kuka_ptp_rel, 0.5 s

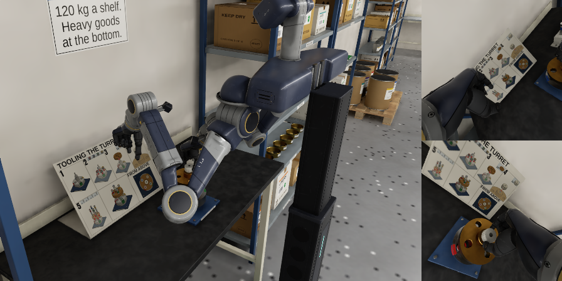R joints -8 34 -67 103 -4 -105 71, 363 86 191, -1 1 -100, 100 4 -1, 18, tips 17 23 125, 16 69 125, 7 45 63, -10 43 55, -22 42 51. L joints 82 57 -56 118 68 -96 2, 405 331 341, 0 0 -100, -97 26 0, 24, tips 15 -19 125, 15 -74 125, 6 -43 74, -10 -40 66, -21 -39 60. Torso joints 755. Base. Camera -391 1029 892, 51 -74 -44, -81 -58 2

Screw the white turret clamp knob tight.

R: PTP_REL {A1 12.65, A2 -1.25, A3 -5.98, A4 4.53, A5 8.49, A6 13.54, A7 -20.91}
R: GRIP(23.5)
R: SET_thumb({thumb_x -0.3, thumb_y -19.1, thumb_z 3.6})
R: SET_index({index_x -1.9, index_y 16.9, index_z 3.4})
L: PTP_REL {A1 0.05, A2 -0.12, A3 -0.10, A4 -0.09, A5 -0.10, A6 0.09, A7 -0.16}
